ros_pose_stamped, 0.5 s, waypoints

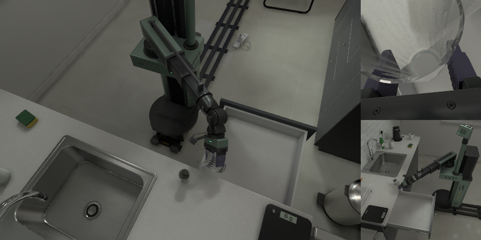R 556 530 987, 71 25 -66, -34 -70 -63, 61. Camera 882 586 1872, -44 -26 -86, -41 91 -7
pose: {position: {x: 0.5556, y: 0.5301, z: 0.9873}, orientation: {x: -0.862, y: 0.293, z: -0.326, w: 0.255}}
gripper: {position: 0.0606}

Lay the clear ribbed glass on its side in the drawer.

pose: {position: {x: 0.5378, y: 0.5323, z: 0.9796}, orientation: {x: -0.798, y: 0.463, z: -0.266, w: 0.280}}
gripper: {position: 0.0507}
